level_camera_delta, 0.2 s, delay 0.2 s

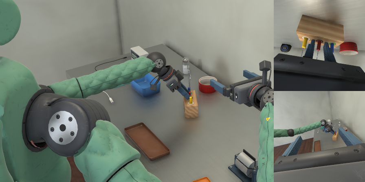R 227 671 1215, -43 7 90, 90 4 43, 110. L 134 1009 1714, 61 79 -1, 2 0 100, 27. Camera 1090, -4 49 87, 100 8 0

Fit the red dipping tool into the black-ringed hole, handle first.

R500500500500500500500 L478492501500500500500
